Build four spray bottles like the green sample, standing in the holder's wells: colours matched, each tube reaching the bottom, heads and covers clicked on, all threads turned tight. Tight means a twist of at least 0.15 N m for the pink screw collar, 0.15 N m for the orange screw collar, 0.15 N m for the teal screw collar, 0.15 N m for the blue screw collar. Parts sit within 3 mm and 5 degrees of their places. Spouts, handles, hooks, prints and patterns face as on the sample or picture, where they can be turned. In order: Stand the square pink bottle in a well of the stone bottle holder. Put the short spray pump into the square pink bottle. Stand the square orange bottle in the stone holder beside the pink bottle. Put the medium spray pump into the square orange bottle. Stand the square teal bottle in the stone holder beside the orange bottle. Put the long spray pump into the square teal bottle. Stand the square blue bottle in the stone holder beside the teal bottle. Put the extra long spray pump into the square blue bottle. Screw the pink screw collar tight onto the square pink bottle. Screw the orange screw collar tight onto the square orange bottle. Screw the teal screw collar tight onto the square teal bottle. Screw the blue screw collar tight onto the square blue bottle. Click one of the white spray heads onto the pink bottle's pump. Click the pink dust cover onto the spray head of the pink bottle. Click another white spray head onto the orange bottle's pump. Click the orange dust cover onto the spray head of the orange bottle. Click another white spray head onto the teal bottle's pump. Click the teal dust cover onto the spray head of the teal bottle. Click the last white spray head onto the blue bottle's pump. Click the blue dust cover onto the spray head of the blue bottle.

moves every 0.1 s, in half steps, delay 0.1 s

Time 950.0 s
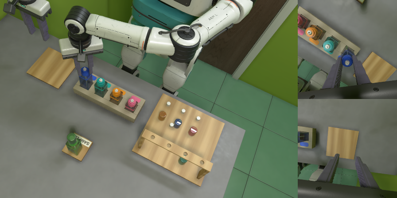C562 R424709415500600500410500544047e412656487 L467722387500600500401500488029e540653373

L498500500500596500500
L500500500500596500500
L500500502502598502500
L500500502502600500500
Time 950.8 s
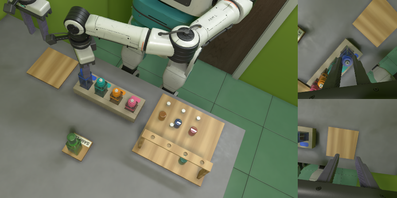C562 R424709415500600500410500544047e412656487 L467722386500600500470500595030e540654373

hold
hold
L498500500500496500500
L498500500500490500510
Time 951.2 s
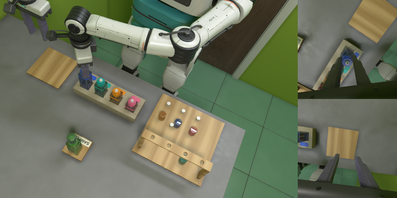C562 R424709415500600500410500544047e412656487 L467722387500600500474500596029e541654372

L500500500500490500508
L500500500
hold
hold
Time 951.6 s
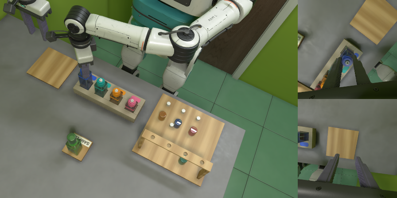C562 R424709415500600500410500544047e412656487 L467722387500600499469501595037e540654373

hold
L500498500
L500486500
L502470498
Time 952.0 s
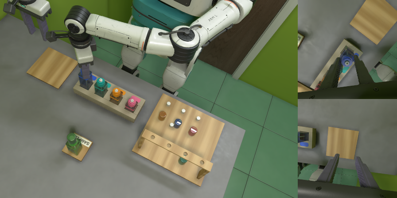C562 R424709415500600500410500544047e412656487 L467721387500600500469500595037e540653373

L517452496
L533444494
L560464490
L583492487
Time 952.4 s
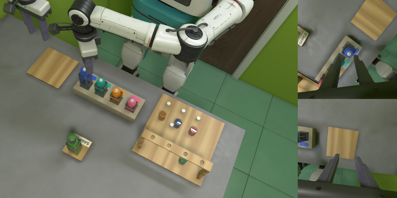C562 R424709415500600500410500544047e412656487 L472711386499600499469501595037e544649370

L595512485
L601524486502500498500
L601532486
L599536483502500498491
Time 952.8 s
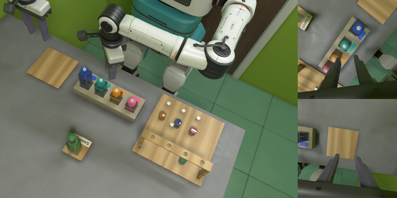C562 R424709415500600500410500544047e412656487 L495715382499600500469500595037e566651356

L599542483
L597546485
L593548486
L593550486
